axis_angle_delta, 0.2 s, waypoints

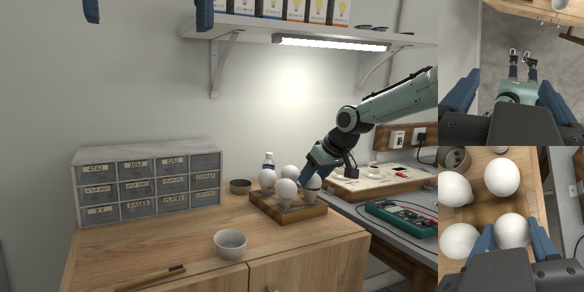R 611 -310 105, 52 2 -85, 4 -100 0, 53. L 323 167 442, 0 0 -100, 0 -100 0, 94. Camera 46 206 380, 90 -36 -25, -36 -93 1

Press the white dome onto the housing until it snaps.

right position: 0.0 0.0 0.1; rotation: 0.14 0.06 0.99 0.1; gripper: 4.4
